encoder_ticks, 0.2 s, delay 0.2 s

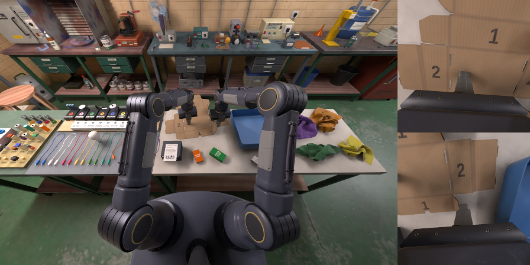R joints -12 53 -2 76 -23 57 13, 564 -119 55, 0 -1 -100, 18 -98 1, 0. L joints -16 67 -6 59 -16 59 32, 614 67 14, 2 -1 -100, 19 -98 1, 0. Torso joints 373. Base. Head 0 54. Camera 44 -1 690, 59 0 -81, 0 -100 0
1915,2647,2027,2913,1791,2700,2198,0,1868,2805,1975,2718,1868,2723,2418,0,373,0,0,2048,2049,2662

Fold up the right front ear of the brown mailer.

1878,2678,2028,2911,1794,2684,2242,1,1873,2821,1973,2725,1868,2709,2419,0,372,0,0,2048,2047,2663
